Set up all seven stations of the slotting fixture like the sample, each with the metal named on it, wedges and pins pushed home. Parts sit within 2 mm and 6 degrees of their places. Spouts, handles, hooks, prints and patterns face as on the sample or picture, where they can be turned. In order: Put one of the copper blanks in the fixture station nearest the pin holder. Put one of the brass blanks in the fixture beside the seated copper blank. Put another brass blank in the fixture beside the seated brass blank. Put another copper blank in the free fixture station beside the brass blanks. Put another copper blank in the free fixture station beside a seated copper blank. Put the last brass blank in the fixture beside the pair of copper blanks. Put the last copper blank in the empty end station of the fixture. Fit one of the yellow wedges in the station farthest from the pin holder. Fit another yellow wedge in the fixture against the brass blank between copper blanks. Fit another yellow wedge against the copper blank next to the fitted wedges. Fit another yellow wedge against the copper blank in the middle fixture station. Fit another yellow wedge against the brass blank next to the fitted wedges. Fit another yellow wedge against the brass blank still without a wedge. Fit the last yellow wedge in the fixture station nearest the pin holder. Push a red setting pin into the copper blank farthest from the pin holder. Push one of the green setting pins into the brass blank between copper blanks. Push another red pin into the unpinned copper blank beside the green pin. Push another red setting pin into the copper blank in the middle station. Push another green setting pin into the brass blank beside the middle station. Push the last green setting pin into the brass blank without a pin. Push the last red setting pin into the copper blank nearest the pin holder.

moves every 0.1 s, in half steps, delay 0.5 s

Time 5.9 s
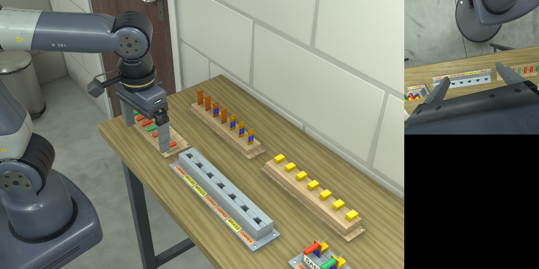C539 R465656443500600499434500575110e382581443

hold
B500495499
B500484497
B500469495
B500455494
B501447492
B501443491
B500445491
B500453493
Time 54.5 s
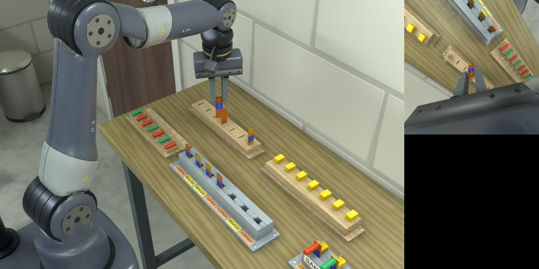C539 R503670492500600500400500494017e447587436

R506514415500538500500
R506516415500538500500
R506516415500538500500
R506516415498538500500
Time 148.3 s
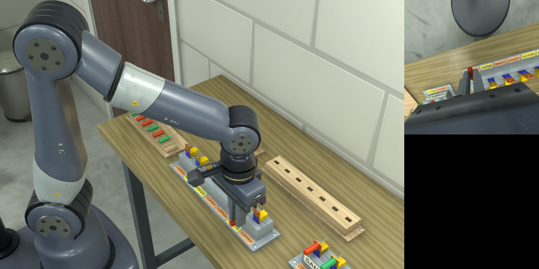C539 R510688411498600499444500583010e441582411

R507500505
R507500507
R509500506
R509500506
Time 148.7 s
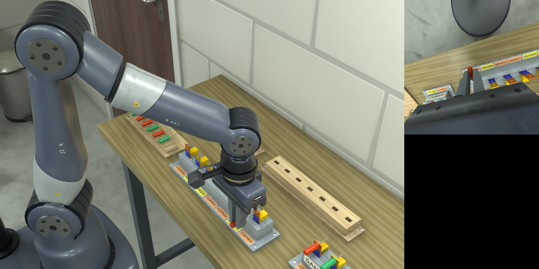C539 R510688411498600499444500583010e441582411

hold
R502498502
hold
R500500500
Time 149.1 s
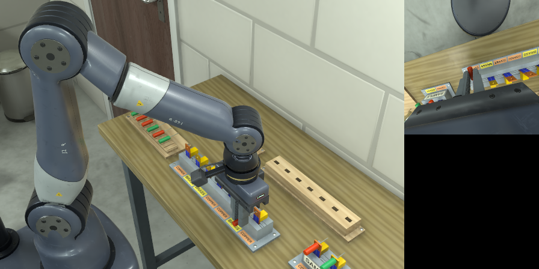C539 R511688412498600499444500583010e443583412

hold
R505500503
R512500508
R516500511
R519500513
R519500513
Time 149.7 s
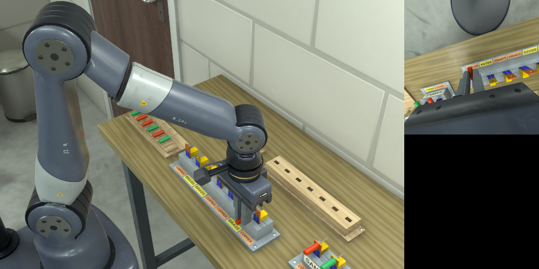C539 R513688413498600499444500583010e444583412

R519502513
hold
R507500505
R505500503
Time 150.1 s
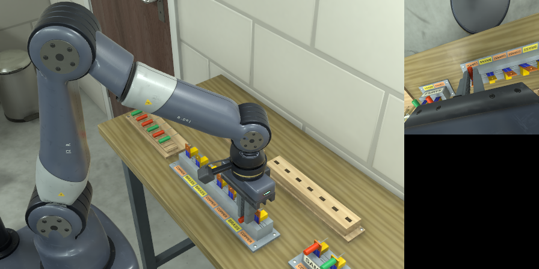C539 R515688415498600499444500583010e446583412

R502500502
hold
hold
R502500502500500500510
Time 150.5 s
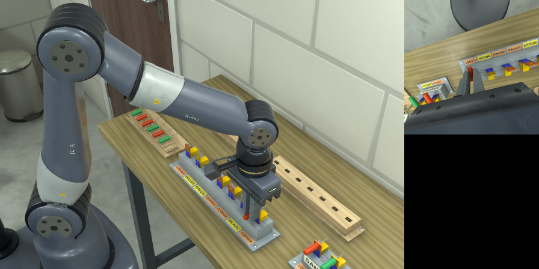C539 R517688416498600498444500583010e448584413

R502500502500500500507
hold
hold
R500494498
